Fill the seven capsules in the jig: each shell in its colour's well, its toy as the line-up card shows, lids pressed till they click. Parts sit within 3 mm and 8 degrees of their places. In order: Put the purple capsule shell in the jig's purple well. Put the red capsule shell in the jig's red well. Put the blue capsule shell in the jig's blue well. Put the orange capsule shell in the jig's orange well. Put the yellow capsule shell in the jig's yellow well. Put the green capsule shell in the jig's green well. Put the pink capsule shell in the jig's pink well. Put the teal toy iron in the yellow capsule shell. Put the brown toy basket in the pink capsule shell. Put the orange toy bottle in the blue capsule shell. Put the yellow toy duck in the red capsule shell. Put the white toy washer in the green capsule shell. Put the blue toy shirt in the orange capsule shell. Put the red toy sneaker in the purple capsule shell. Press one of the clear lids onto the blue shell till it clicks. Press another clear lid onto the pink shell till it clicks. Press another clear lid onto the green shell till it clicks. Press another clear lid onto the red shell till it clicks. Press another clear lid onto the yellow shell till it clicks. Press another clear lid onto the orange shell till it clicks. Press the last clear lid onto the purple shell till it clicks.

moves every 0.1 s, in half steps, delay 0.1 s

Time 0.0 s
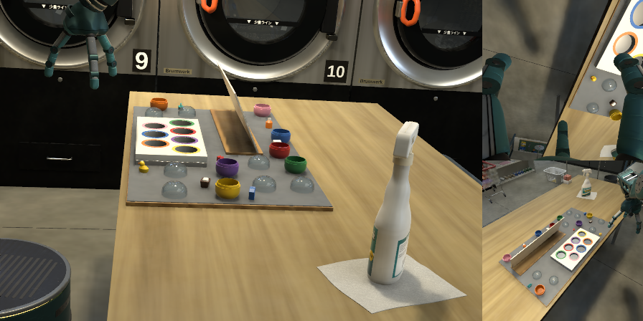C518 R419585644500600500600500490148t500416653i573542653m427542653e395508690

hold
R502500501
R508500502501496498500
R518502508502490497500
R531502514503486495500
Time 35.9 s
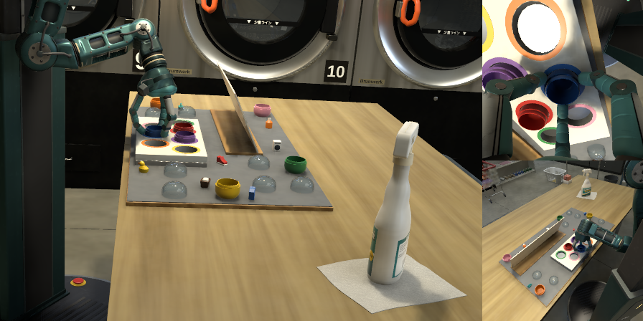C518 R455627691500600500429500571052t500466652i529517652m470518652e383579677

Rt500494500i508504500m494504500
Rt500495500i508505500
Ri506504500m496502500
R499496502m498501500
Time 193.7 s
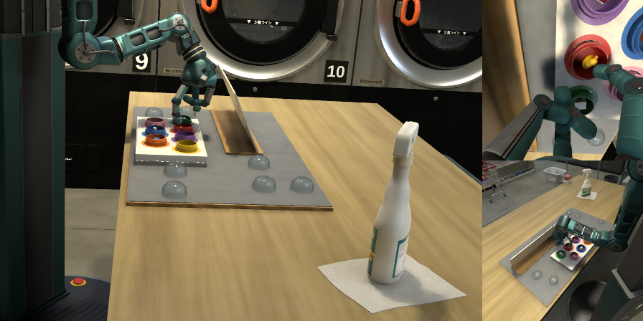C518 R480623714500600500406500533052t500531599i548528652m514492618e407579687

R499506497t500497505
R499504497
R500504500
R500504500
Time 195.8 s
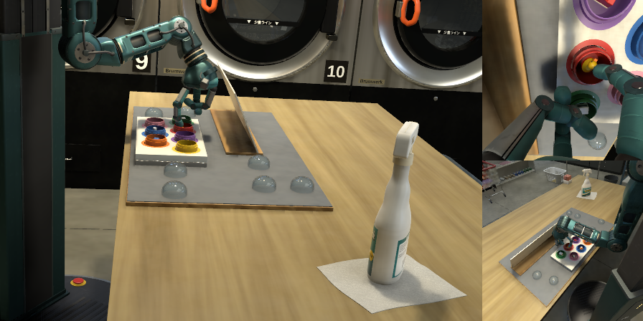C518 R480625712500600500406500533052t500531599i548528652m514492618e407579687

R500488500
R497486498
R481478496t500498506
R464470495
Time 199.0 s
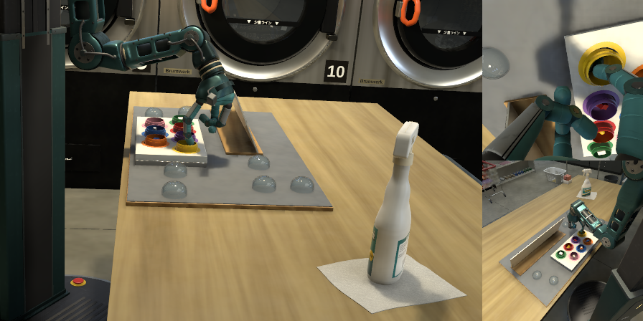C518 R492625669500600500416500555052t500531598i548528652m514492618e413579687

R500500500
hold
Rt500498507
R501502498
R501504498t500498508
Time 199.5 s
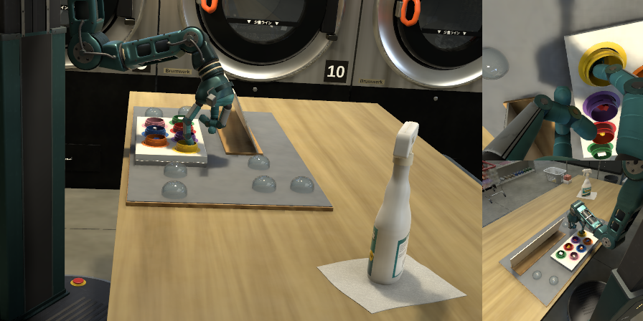C518 R492625669500600500416500555052t500531598i548528652m514492617e413579687

R501506498t500498508
hold
R500502500t500497505
R499502502
R496502502
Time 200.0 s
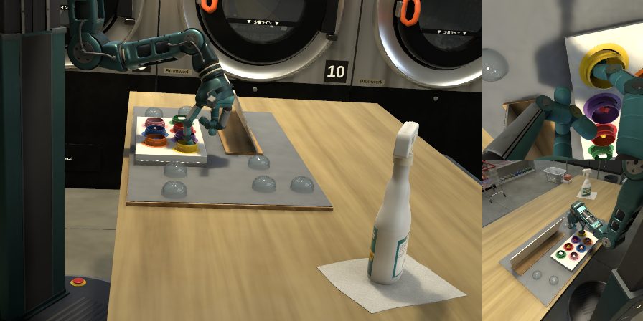C518 R492626669500600500416500555052t500532598i548528652m514492618e413579687

R496500502
R497500501t500498507
hold
Rt500498507
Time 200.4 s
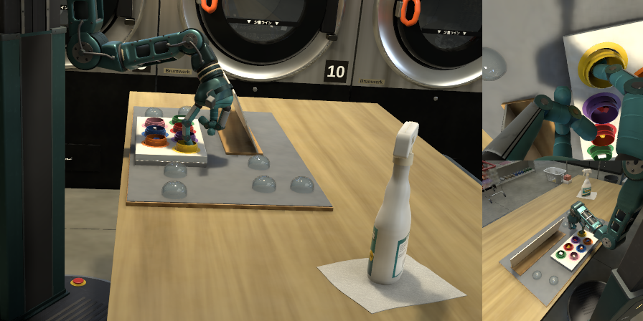C518 R492626669500600500416500555052t500531597i548528652m514492618e412579687

Rt500498508
R500498500t500498508
R500494500
R500490500t500497505
R502482501
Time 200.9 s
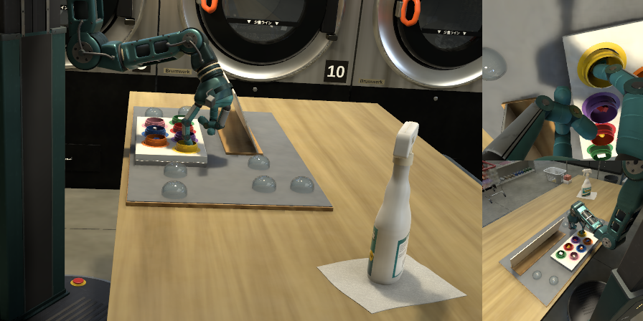C518 R492625669500600500416500555052t500531598i548528652m514492618e412579687

R497476501
R473472503
R448468506t500498507
R434466510
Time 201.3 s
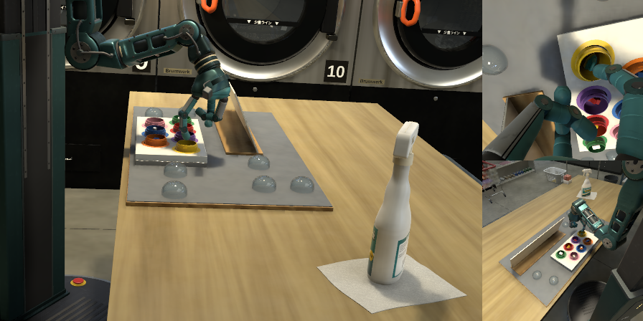C518 R488620670500600500416500555052t500531597i548528652m514492618e411579687

R437466509t500498508
R462480505t500498508
R487494502t500498508
hold
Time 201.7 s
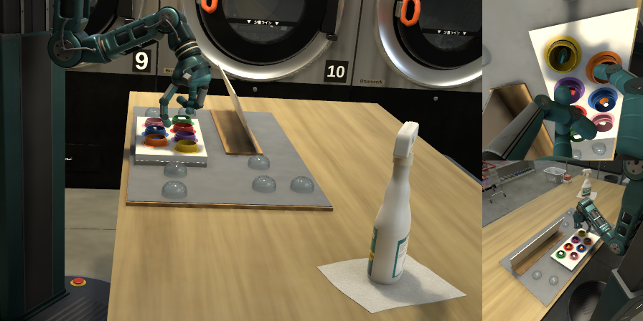C518 R478614671501600500417501555052t500531598i548528652m514492617e401579689

Rt500497505
Rt500487525i482490501m491505515
R500500500t500451551i478487500m461523534
Rt500442551i485492500m458524531
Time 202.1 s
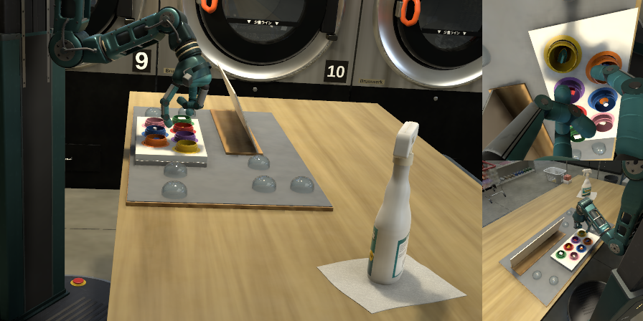C518 R478615671500600500416500555042t500529606i541523653m510494627e401579689

Rt500437536i500500499m461522516
Rt500468511m479512504
Rt500483502
hold
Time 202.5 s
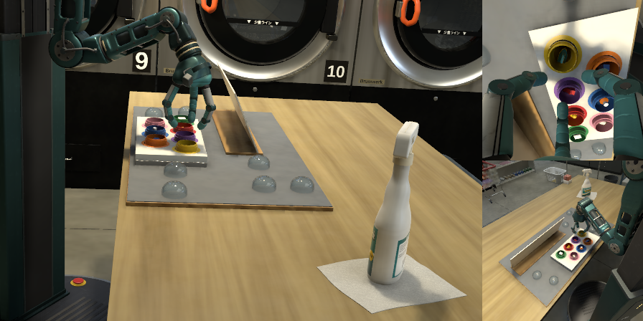C518 R478615671500600500416500555058t500465653i535520653m467519652e401579689

Rt500494500
hold
hold
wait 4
R498498485500508500500
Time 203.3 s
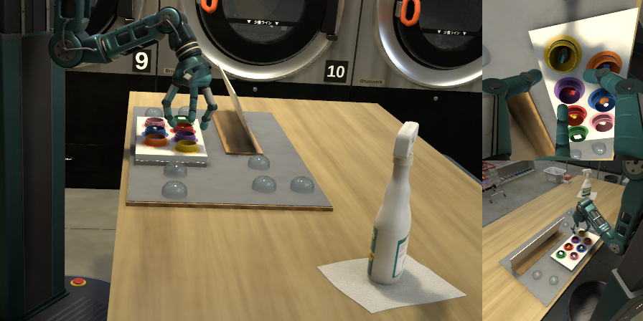C518 R478615671500600500416500555066t500459653i536521652m465520653e401579689

R496498467500518500500
R495504453500526500500
R494512443500532500500
R493514438500534500500
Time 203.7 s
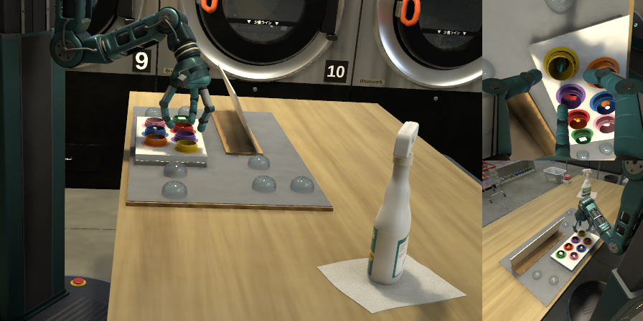C518 R477614667500600500422500562066t500459653i536521652m465520653e402579689

R492516439500536500500
R493518440500536500500
R493518440497534501500
R493520440497534501500
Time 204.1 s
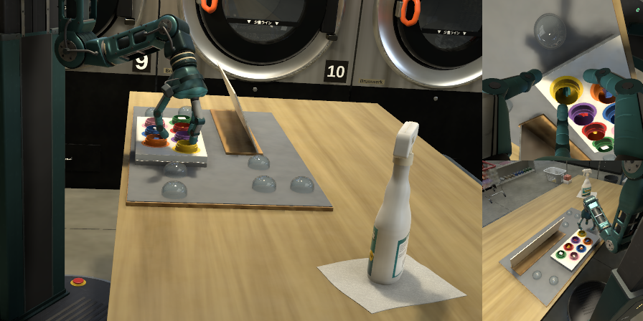C518 R475618652500600501443499582066t500459653i536521652m465520653e406579689

R494522443500534500500
R494518448500530500500
R494514455497526501500
R496508475497516501500
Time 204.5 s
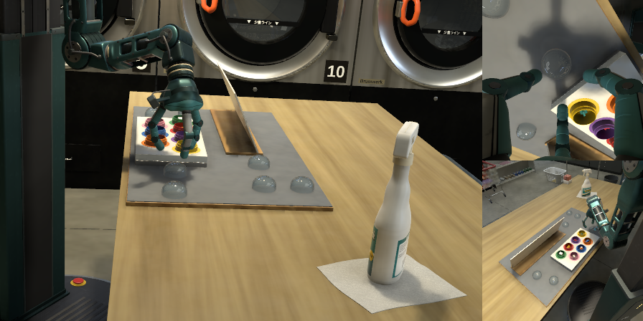C518 R474623640500600501464499593066t500459653i536521652m465520653e410579686

R498504492
R500500500
hold
hold
